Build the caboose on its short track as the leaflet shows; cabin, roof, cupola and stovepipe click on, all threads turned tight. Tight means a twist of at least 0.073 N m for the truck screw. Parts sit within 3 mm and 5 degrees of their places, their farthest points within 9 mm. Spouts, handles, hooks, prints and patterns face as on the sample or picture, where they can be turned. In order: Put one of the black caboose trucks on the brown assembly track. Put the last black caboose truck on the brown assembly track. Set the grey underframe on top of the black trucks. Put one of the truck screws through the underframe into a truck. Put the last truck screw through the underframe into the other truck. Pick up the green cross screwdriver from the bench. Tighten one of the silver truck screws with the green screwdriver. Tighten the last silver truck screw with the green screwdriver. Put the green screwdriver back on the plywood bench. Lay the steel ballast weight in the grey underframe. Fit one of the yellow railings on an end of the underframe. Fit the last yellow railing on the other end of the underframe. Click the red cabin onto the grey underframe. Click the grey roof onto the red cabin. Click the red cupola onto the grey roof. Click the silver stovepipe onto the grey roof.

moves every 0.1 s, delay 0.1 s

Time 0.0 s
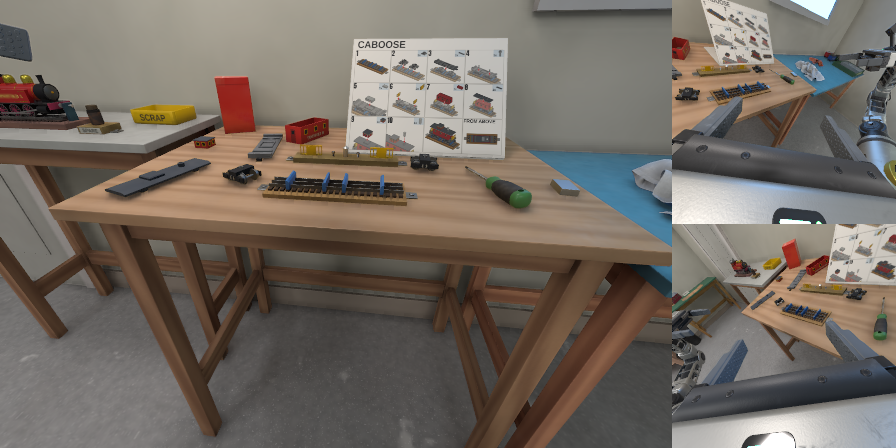C531 R546487307437536569577518561110e622522249 L448496303581525554557491418110e376548260 E490531

hold
R500498500 L500498500
R500494500e500494500 L500494500e500494500
R500488500e500489501 L500488500e500488500
R500483500e500483500 L500483500e500483500
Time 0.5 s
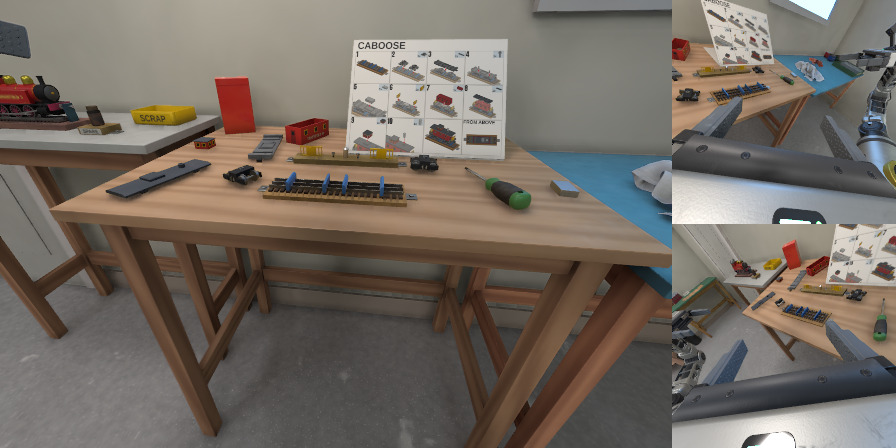C531 R546487307437536569577518561110e622522249 L448495303581525554557491418110e376548260 E490531

R500478500e500477496 L500478500e500478501
R500474500e499473495 L500474500e501475502
R500476500e500476498 L500477500e500477501
R500480500e500480500 L500480500e500480500
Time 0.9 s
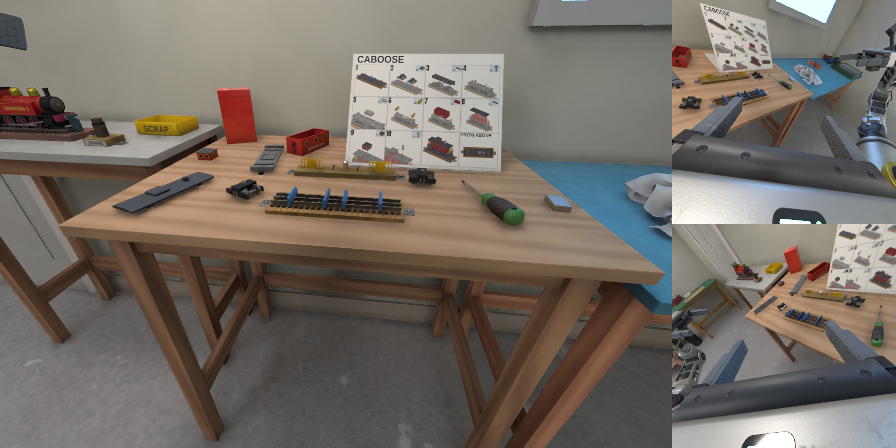C531 R546485307438536569578518560110e622521248 L448494303581525554557491418110e376547261 E490531

R500480500e500481500 L500480500e500480500
R500480500e500481500 L500480500e500481500
R500482500e500482501 L500482500e500482499
R500481500e500481501 L500481500e500481499
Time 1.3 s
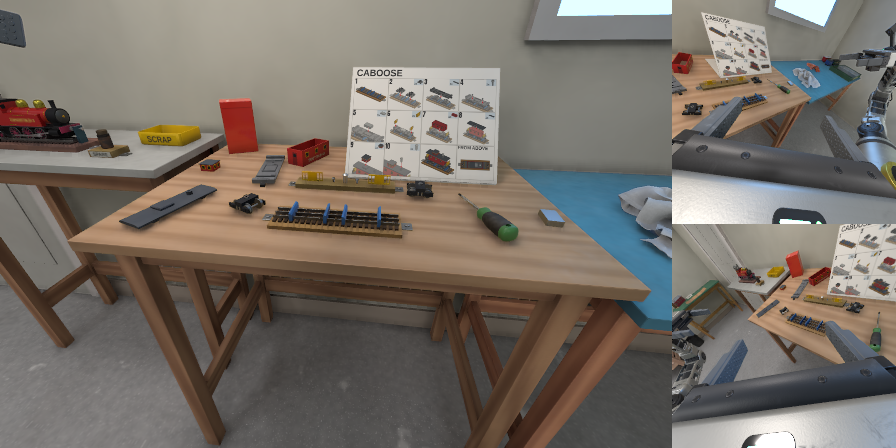C531 R546485307437536569577518561110e622521248 L448494303581525554557491418110e376547261 E490531

R500479500e500479500 L500479500e500479500
R500480500e500480501 L500480500e500480500
R500480500e500480501 L500480500e500480500
R500480500e500480501 L500480500e500480500
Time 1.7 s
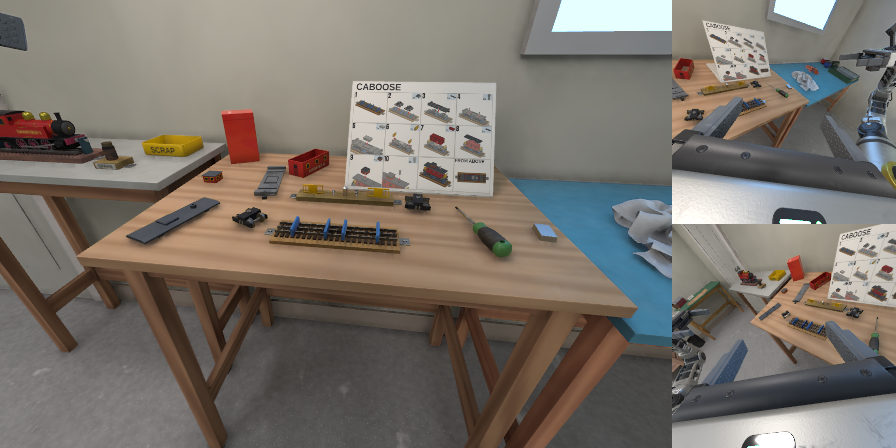C531 R546485307437536569577518561110e622520248 L448494303581525554557491418110e376546261 E490531

R500479500e500479499 L500479500e500479500
R500480500e500480500 L500480500e500480500
R500480500e500480500 L500479500e500480500
R500480500e500480501 L500480500e500480500
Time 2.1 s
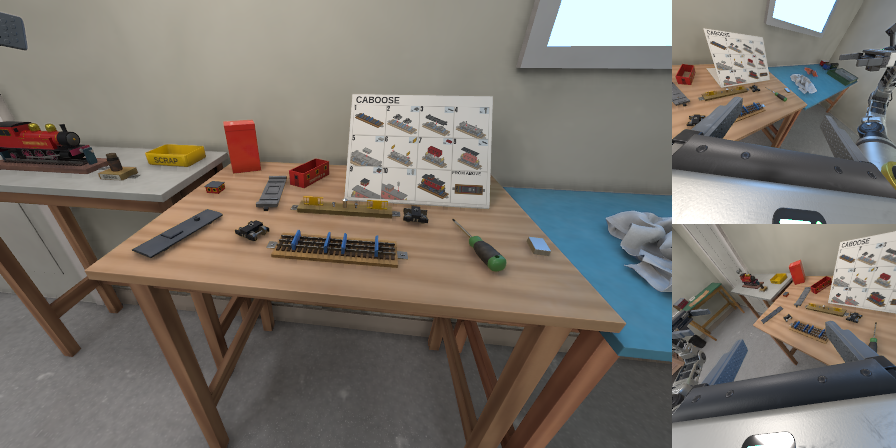C531 R546486307437536569577518561110e622520248 L448494303581525554557491418110e376546261 E490531

R500480500e500481501 L500481500e500480499
R500484500e501485504 L500484500e499484498
R500489500e501491506 L500489500e499489497
hold
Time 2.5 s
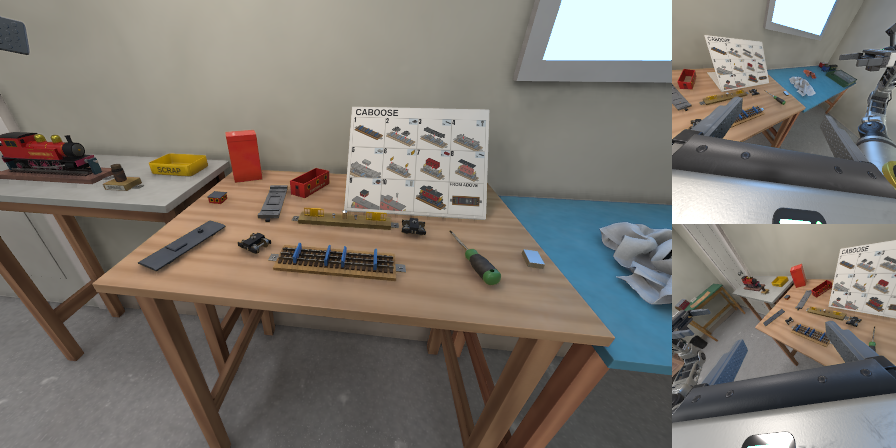C531 R546486307437536569577518561110e622522248 L448495303581525554557491418110e376548260 E490531

hold
hold
hold
hold
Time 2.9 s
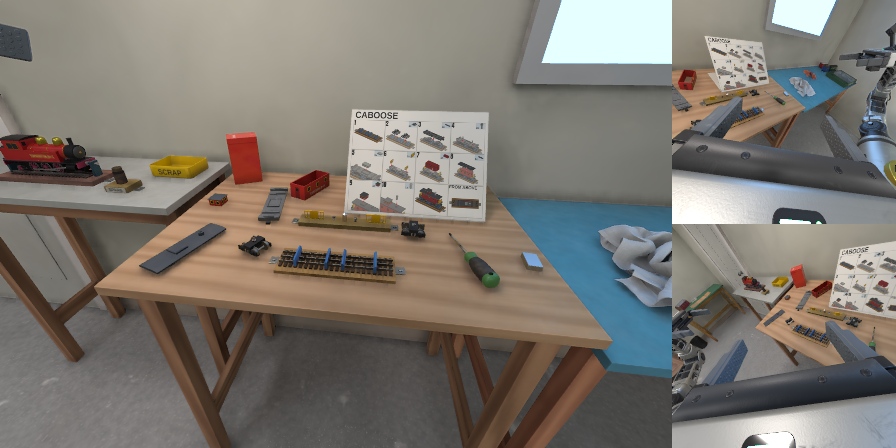C531 R546487307437536569577518561110e622522250 L448496303581525554557491418110e376548260 E490531

B501500500
B509500504
B523500511
B538501519
B550501525
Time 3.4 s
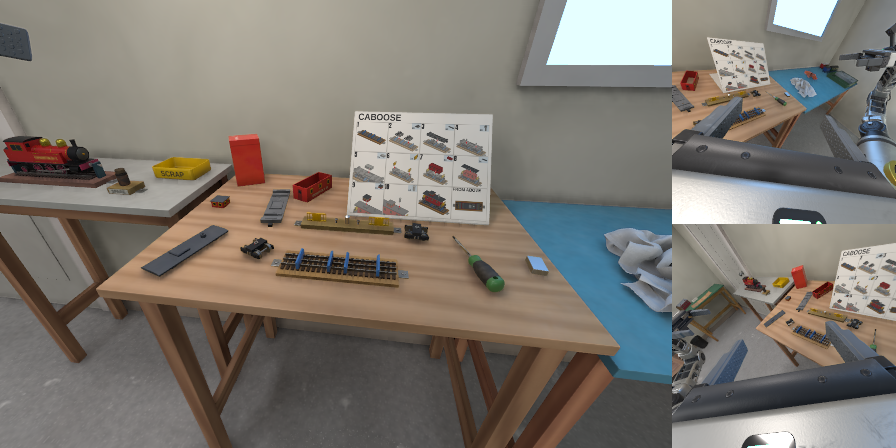C531 R546487307437536569577518561110e622522250 L448495303581524554557491418110e376548261 E490531

B556501528
R499500501 L499500500 B557501528
B552502526
B542501521
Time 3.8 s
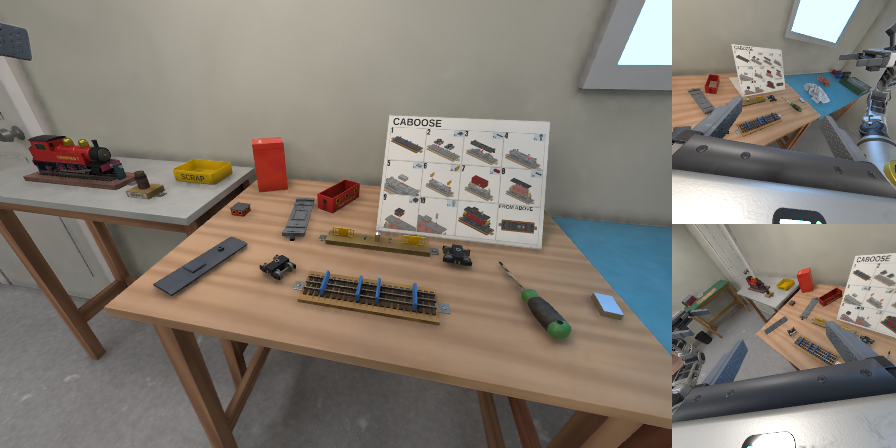C531 R545487307437536569577518561110e622522249 L448496303581525554557491418110e376548260 E490531

B527501514
B511500505
L502498497 B506500492
R501499496 B512499477
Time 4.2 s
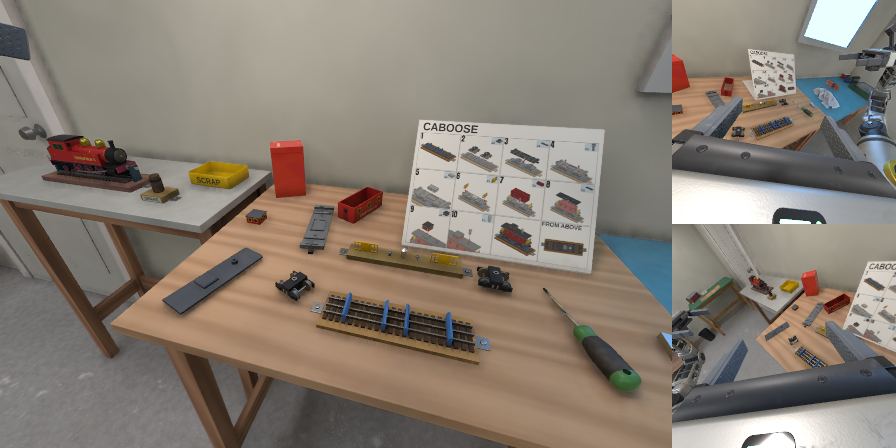C531 R545487307437536569577518561110e622522248 L447496303581525554557490418110e376548259 E490531

B524499461
B534499448
R501501502 L501501503 B541498437
B545497431
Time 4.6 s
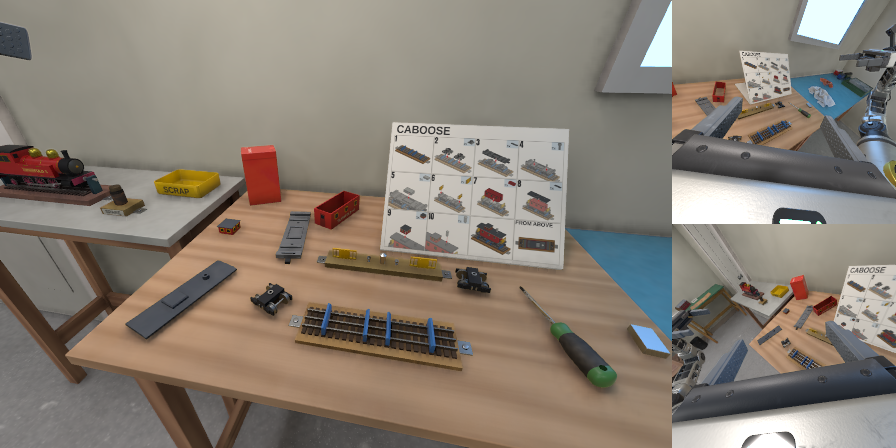C531 R546487307437536569578518560110e623522249 L448496303581525554557491418110e377547265 E490531

B546497429
B545497432
B540498439
B533499449
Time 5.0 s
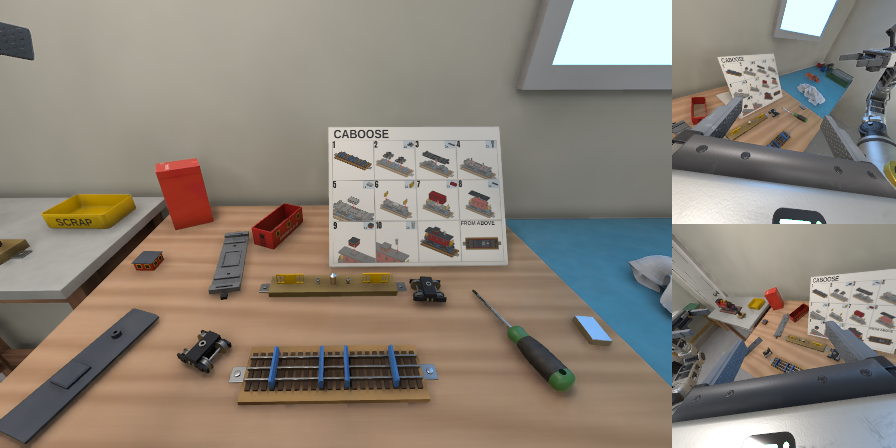C531 R546487307437536569577518561110e623523249 L448496303581525554557491418110e377547264 E490531

B524499462
B514499477
R500499499
R499499499 L499499497
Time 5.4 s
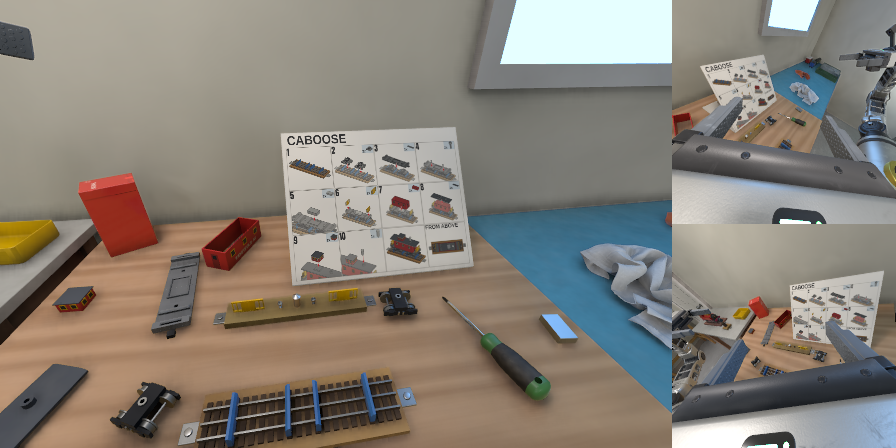C531 R546487307437536569577518561110e622522249 L448496303581525554557491418110e376547260 E490531

hold
hold
hold
hold
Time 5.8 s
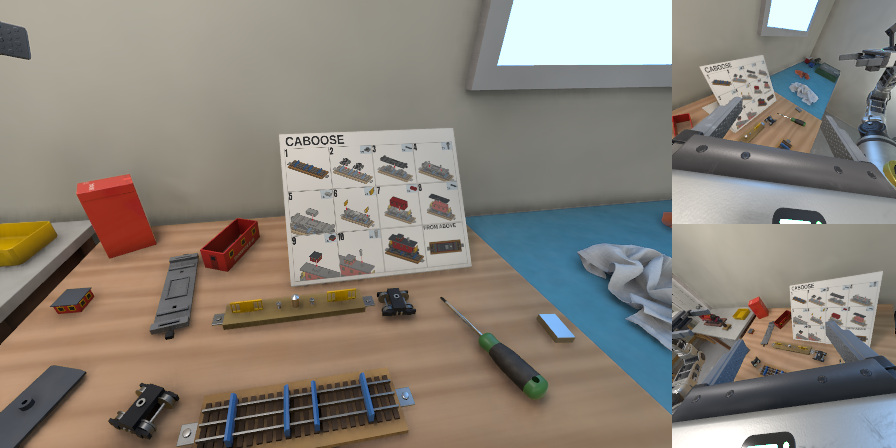C531 R545487307437536569577518561110e622522249 L448495303581525554557491418110e376547260 E490531

hold
E503505
E514525
E528550
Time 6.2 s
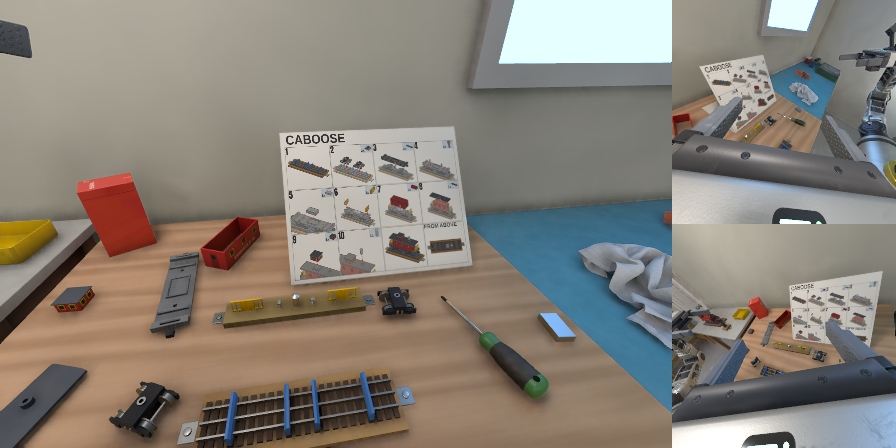C531 R546487307438536570578518560110e622522249 L448495303581525553557491418110e376547261 E491531

E538567
E535562
hold
hold
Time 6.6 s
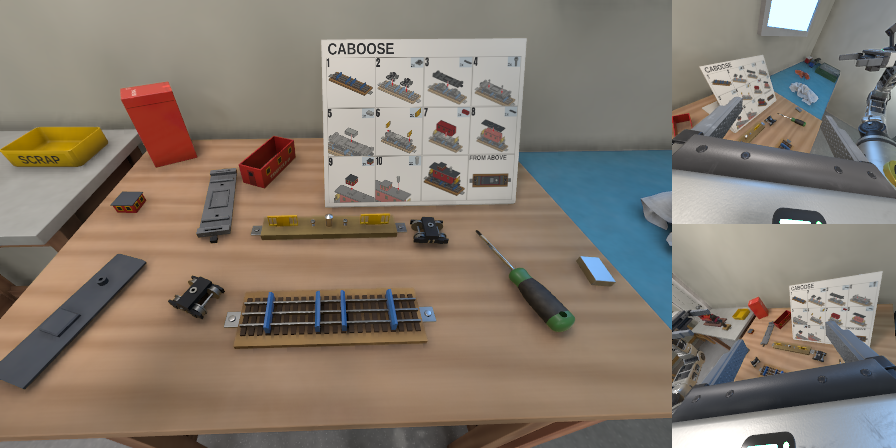C546 R556482301448536578585518549110e624517233 L459491311588525541545491411110e381543280 E499546

hold
hold
hold
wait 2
R500506500 L499505500500501501500
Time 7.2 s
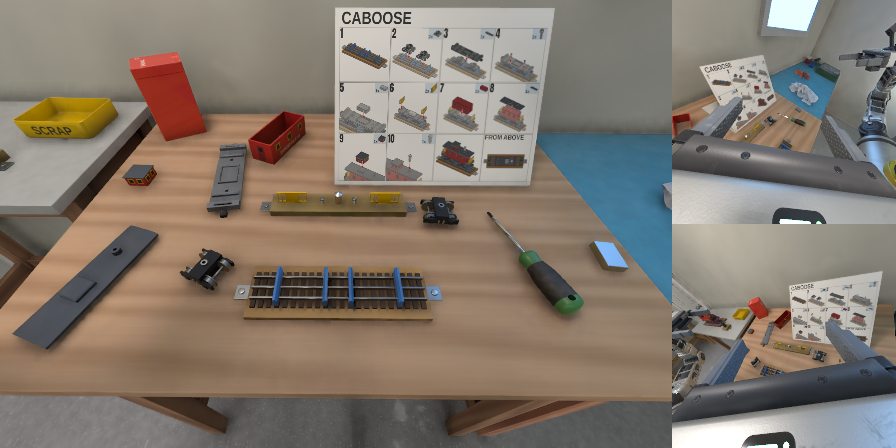C548 R558481300450536579586518547110e624517231 L460490313589525539543491410110e383542283 E500548

R500515500 L499511500500503503496
R499528502500499499500 L498520500500505506500
R498539505499497498495 L497529500501508509495
R495548512498493495500 L496539501501510512500
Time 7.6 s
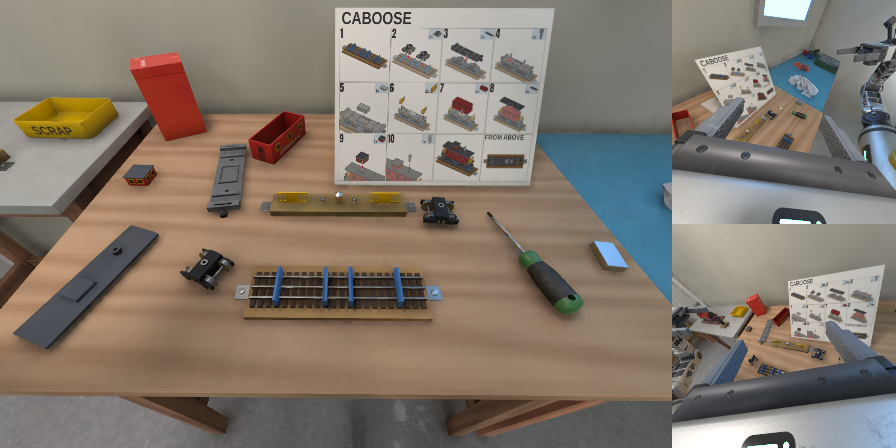C548 R557492301449537578586517548105e625530242 L460498313589532533537495407101e382546281 E500548

R492553518496489491495 L495547501501512514495
R490554522495486489500 L494551500501513515500
R490553524495484488494 L493551500501514515495
R490552525496484487500 L493550500501514515500
